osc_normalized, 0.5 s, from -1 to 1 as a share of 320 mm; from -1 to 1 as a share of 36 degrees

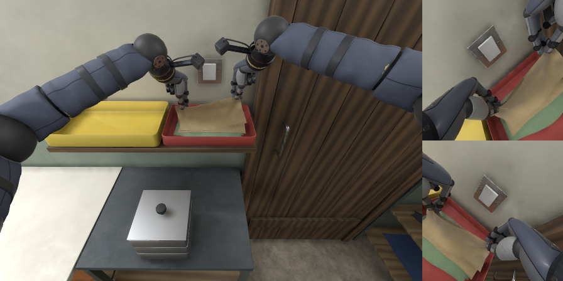R 685 -87 449, 3 5 -100, 99 15 4, 0, tips 20 47 123, 26 58 127, 6 46 122, -10 43 56, -22 42 51. L 686 92 418, 4 -5 -100, -99 16 -5, 0, tips 14 -40 125, 24 -49 125, 6 -52 126, -10 -43 56, -22 -42 51. Base. Head 0 40. Camera 135 0 723, 77 0 -64, 0 -100 0

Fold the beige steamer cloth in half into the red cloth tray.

[-0.013, 0.000, -0.002, 0.000, 0.000, 0.000, 1.00, 0.000, 0.000, 0.000, 0.000, 0.000, 0.000, 0.000, 0.000, 0.000, 0.000, 0.000, 0.000, 0.000, 0.000, 0.000, -0.003, -0.001, 0.005, 0.000, 0.000, 0.000, 1.00, 0.000, 0.000, 0.000, 0.000, 0.000, 0.000, 0.000, 0.000, 0.000, 0.000, 0.000, 0.000, 0.000, 0.000, 0.000, 0.000, 0.000, 0.000, 0.000, 0.000]
